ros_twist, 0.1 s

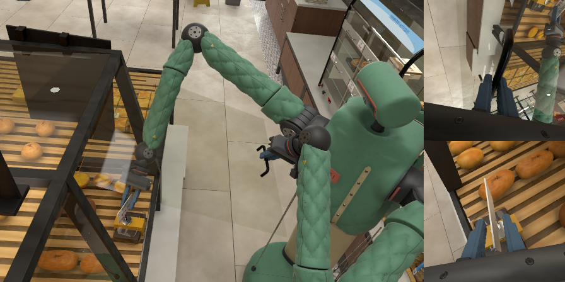R 691 -546 986, 68 33 -65, 43 -90 0, 27. L 345 -225 1275, 3 -62 -79, 61 -61 50, 10. Camera 1068 126 2019, -57 -47 -67, -70 71 10

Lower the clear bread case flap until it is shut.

right_twist: {linear: {x: 0.000, y: 0.000, z: 0.000}, angular: {x: 0.00, y: 0.00, z: 0.00}}
right_gripper: {position: 0.040}
left_twist: {linear: {x: 0.000, y: 0.000, z: 0.000}, angular: {x: 0.00, y: 0.00, z: 0.00}}
left_gripper: {position: 0.000}
